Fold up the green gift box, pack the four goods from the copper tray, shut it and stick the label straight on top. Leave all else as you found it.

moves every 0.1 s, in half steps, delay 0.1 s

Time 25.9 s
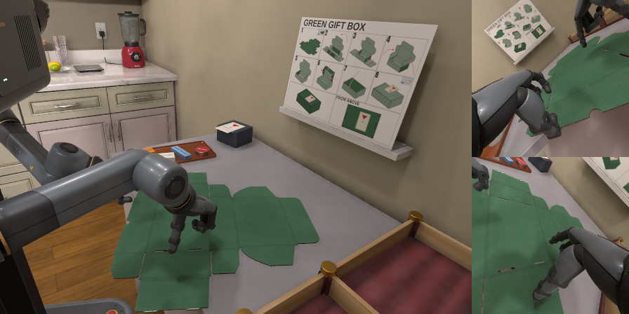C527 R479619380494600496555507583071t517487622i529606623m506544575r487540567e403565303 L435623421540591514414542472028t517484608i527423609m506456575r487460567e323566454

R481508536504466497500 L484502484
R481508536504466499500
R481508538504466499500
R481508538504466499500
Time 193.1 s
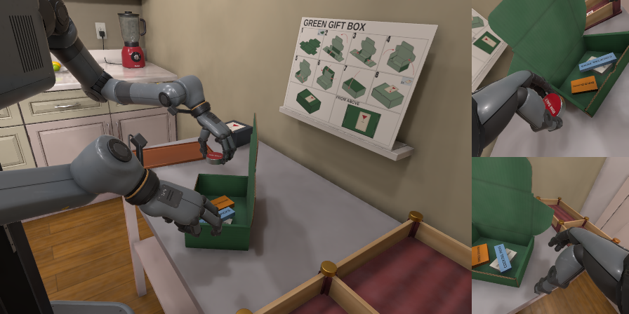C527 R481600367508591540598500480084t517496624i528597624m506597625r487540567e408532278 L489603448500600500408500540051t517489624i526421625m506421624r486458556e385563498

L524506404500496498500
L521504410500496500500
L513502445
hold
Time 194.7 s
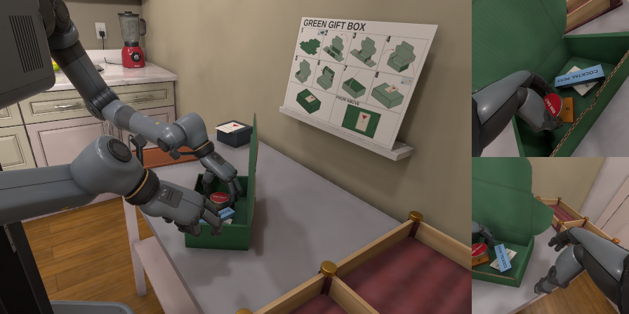C527 R481600367508591540598500480084t517496624i528597624m506597625r487540567e408532278 L494624424500600500407500536051t517489624i526421625m506421624r486457556e394573479

Lt500501500m500499500
Lt500502500i500498500m500498500
Lt500502500i500497500m500497500
Lt500505500i501493500m500494500r500501502
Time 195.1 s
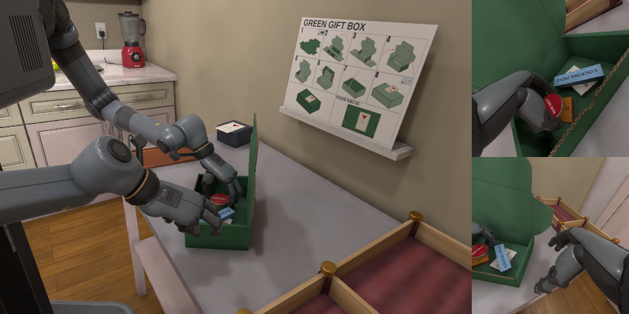C527 R481600367508591540598500480084t517496624i528597624m506597625r487540567e408532278 L494624424500600500407500536056t517491624i527419625m506419624r486457556e394573479

Li501493500m500493500r500501505
Lr500503506
Lt500501500r500502506
Lr500501505
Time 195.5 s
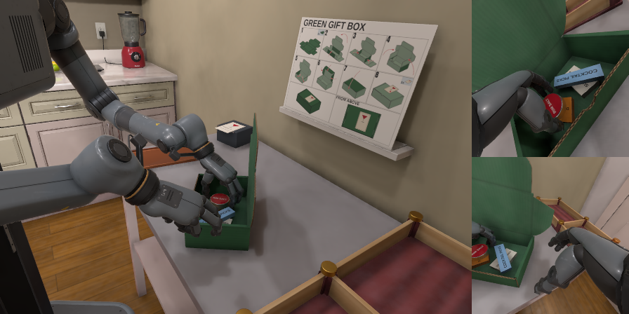C527 R481600367508591540598500480084t517496624i528597624m506597625r487540567e408532278 L494624424500600500407500536066t517495624i527412625m506412624r487460562e394573479

Lr500500504
hold
hold
R514512530500516500500 L498456502499496496500t500495500i499506500m500506500
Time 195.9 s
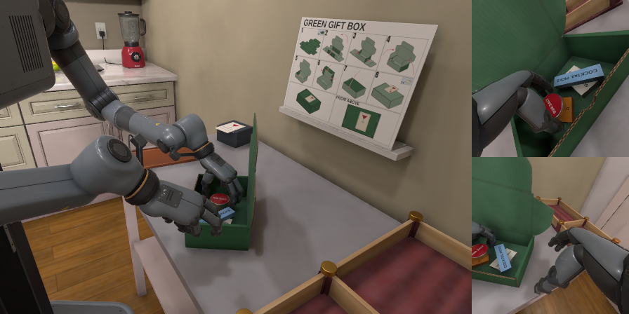C527 R481600367508591540598500480084t517496624i528597624m506597625r487540567e408532278 L494624424500600500407500536067t516495624i527412625m506412624r487460566e394573479

R529524558500532500500 L498412504497492492500t500489500i499511500m500511500
R532526570500538500500 L497400506497490490500t500489500i499512500m500512500
R528522568500536500500e544570580 L499402506497490490500t500489500i499512500m500512500
R515512542500522500500 L500400504497490490500t500490500i499510500m500511500
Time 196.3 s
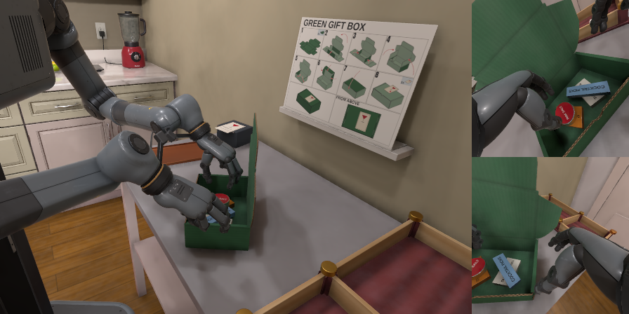C527 R487604379517591537591500459084t517496624i528597624m506597625r487540567e414545289 L493606424507600498405507531046t517485624i526423625m506423624r487460566e392573481

R504504513 L498398502497492490500t500491500i500505500m500505500
L496398500497492490500t500497500i500504500m500504500
L498398500497490490500t500496500
L504402502497488490500t500498499i500503499m500502499
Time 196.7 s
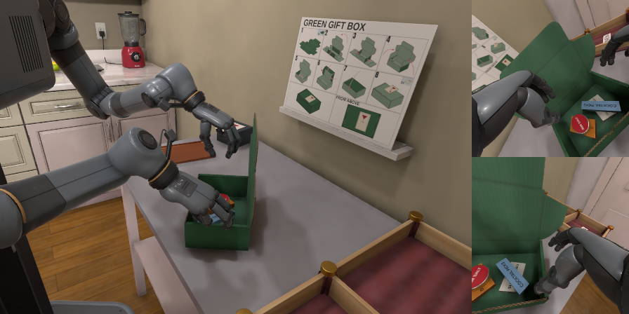C527 R489605382519591536588500453084t517496624i528597624m506597625r487540567e418550296 L493580425517599496404517522029t517477624i525431625m506431625r487460566e395572481

L511406505498486488500t500498500i500501500m500501500
L526412505498482484500
R500500500 L538418503498478482500
L546436502498480484500
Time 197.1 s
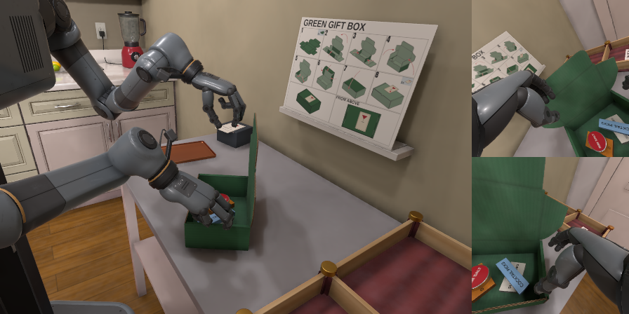C527 R489606382519591536588500453084t517496624i528597624m506597625r487540567e418550296 L497563426527596497404527511026t517475624i525432625m506432624r487460566e401572478

L552454500499486488500
L558474501499492492500
L556490501
L534498500
